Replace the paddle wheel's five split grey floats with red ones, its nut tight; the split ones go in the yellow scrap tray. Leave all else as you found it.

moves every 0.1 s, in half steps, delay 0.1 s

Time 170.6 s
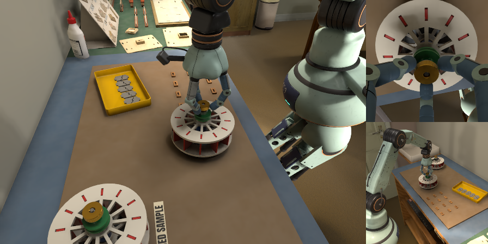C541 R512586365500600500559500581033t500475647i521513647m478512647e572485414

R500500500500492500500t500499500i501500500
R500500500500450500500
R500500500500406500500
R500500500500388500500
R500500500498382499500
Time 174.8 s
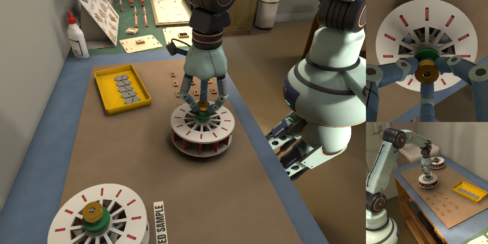C541 R512586365500600500596500530024t500480646i517509646m482511646e572485414

R500500500499616502500t500510496i488494494m512492494
R500500500500618500500t500511495i486493493m513490493
R500500500500618500500t500512495i484493492m515489492
R500498500500618500500i484492492
R500498500500618500500t500512495
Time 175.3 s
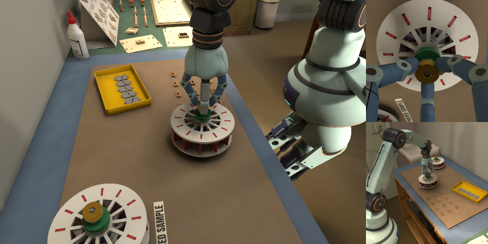C541 R512586365500600500569500428024t500480646i517510646m483511646e572485414

R500500500502616501500
R500500500502618501500
R500498500500620500500
R499498502500620500500
R499500502500620500500
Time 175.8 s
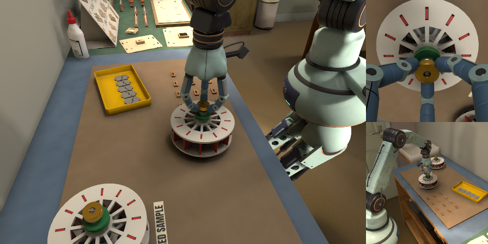C541 R512586365500600500456500410024t500480646i518509646m483511646e572485414

R500500500500618500500
R499500502500620500500
R499500502502618501500
R499498502502618501500i483493492m514489492
R499500502499618502500
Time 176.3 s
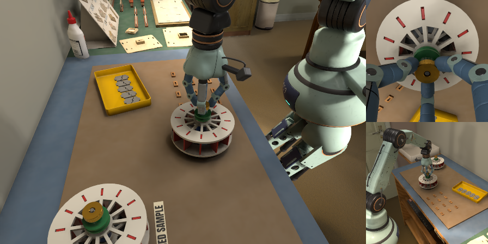C541 R512586365500600501401500489024t500480646i518509646m483511646e572485414

R499500502499618502500
R499498502502618501500
R500500500502618501500
R500500500500620500500
R499500502499618502500
